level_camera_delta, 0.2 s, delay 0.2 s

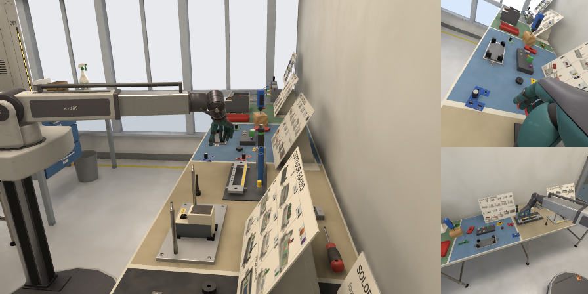R -29 451 1346, -21 97 8, 47 3 88, 80, tips 15 0 122, 21 95 122, 4 94 123, -13 95 119, -28 95 102. Base. Camera 587, -1 34 94, 100 3 0

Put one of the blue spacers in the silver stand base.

R579477419493536489499t500500500i500500500m500500500r500501500 B500500500
